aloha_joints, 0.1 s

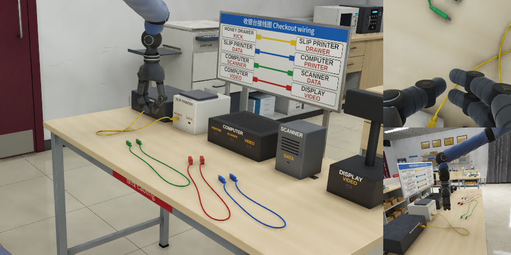R joints 71 72 -93 104 -70 -12 19, 612 -563 913, 1 -2 -100, -19 98 -2, 2, tips 0 -13 177, 15 12 178, -15 12 178. Torso joints 891. Base. Camera -625 -1895 1426, 70 64 -31, 68 -73 4
[1.231, 1.262, -1.630, 1.813, -1.219, -0.215, 0.332, 0.01, 0.000, -0.013, 0.177, 0.015, 0.012, 0.178, -0.015, 0.012, 0.178, 0.891, 0.000, 0.000, 0.000]

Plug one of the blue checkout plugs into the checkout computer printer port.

[1.226, 1.286, -1.639, 1.854, -1.216, -0.248, 0.190, 0.00, 0.000, -0.008, 0.177, 0.015, 0.007, 0.178, -0.015, 0.007, 0.178, 0.891, 0.000, 0.000, 0.000]
